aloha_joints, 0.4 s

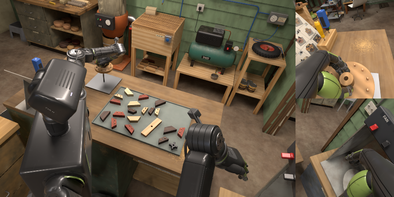R joints 115 46 -75 100 -97 97 -127, 490 -198 430, 0 0 -100, 100 0 0, 96, tips 15 -12 123, 21 106 124, 4 106 125, -13 107 122, -28 104 102. L joints 81 96 -91 67 55 -104 153, 168 800 170, -1 42 -91, 100 -6 -4, 25, tips 15 -26 124, 24 -67 125, 6 -67 125, -10 -43 56, -22 -42 51. Torso joints 472. Base. Camera 185 -458 991, 18 72 -67, 98 -19 7
[1.411, 1.670, -1.582, 1.163, 0.960, -1.812, 2.672, 0.26, 0.015, -0.026, 0.124, 0.024, -0.067, 0.125, 0.006, -0.067, 0.125, -0.010, -0.043, 0.056, -0.022, -0.042, 0.051, 2.000, 0.802, -1.309, 1.747, -1.700, 1.700, -2.224, 1.00, 0.015, -0.012, 0.123, 0.021, 0.106, 0.124, 0.004, 0.106, 0.125, -0.013, 0.107, 0.122, -0.028, 0.104, 0.102, 0.472, 0.000, 0.000, 0.000]

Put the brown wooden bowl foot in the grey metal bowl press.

[1.403, 1.688, -1.589, 1.172, 0.975, -1.801, 2.663, 0.11, 0.016, -0.044, 0.119, 0.023, -0.060, 0.123, 0.006, -0.057, 0.121, -0.010, -0.042, 0.056, -0.021, -0.041, 0.051, 2.000, 0.803, -1.309, 1.746, -1.700, 1.699, -2.225, 1.00, 0.015, -0.012, 0.123, 0.021, 0.106, 0.124, 0.004, 0.106, 0.125, -0.013, 0.107, 0.122, -0.028, 0.104, 0.102, 0.472, 0.000, 0.000, 0.000]
